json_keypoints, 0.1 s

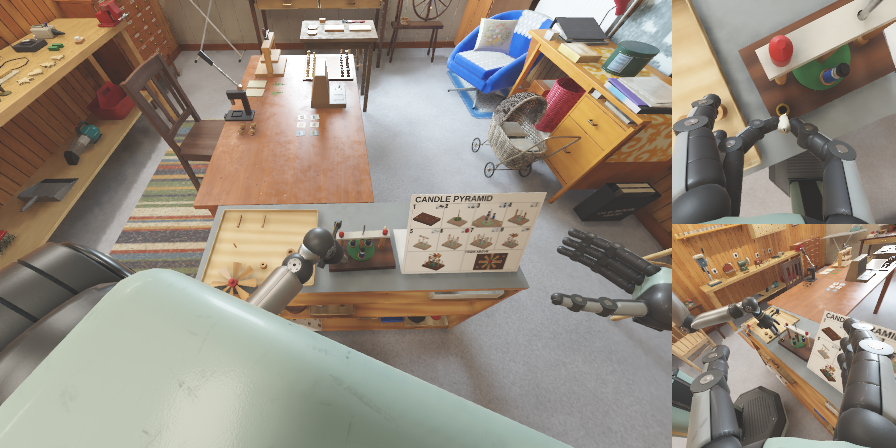R 426 -283 445, 25 93 -27, 94 -30 -14, 126, tips 0 -75 145, 23 74 147, 0 74 147, -23 74 147. L 457 167 103, 36 -3 -93, -8 -100 0, 8, tips 0 14 145, 23 -77 145, 0 -12 146, -23 -78 145. Base. Head 22 56. Camera 118 24 835, 52 21 -83, 38 -93 0
{"right": {"points": [395.7, -394.6, 477.6, 356.7, -261.5, 455.6, 494.8, -304.6, 434.9], "thumb": [0.0, -75.3, 145.1], "index": [23.0, 73.6, 146.7], "middle": [0.0, 73.6, 146.7], "ring": [-23.0, 73.6, 146.7]}, "left": {"points": [413.8, 170.6, 214.7, 456.1, 153.4, 102.8, 458.3, 181.5, 102.9], "thumb": [0.0, 14.0, 144.6], "index": [23.0, -77.4, 145.5], "middle": [0.0, -11.9, 146.1], "ring": [-23.0, -77.7, 144.7]}, "base": [0.0, 0.0, 0.000], "head": [0.384, 0.975]}

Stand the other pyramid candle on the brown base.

{"right": {"points": [396.0, -394.4, 477.6, 357.1, -261.3, 455.4, 495.1, -304.4, 434.8]}, "left": {"points": [414.8, 169.8, 214.1, 457.4, 156.7, 102.2, 458.9, 176.6, 102.2], "thumb": [0.0, 3.3, 140.3], "index": [23.0, -77.3, 145.5], "middle": [0.0, 4.6, 138.6], "ring": [-23.0, -77.8, 144.6]}, "head": [0.383, 0.972]}
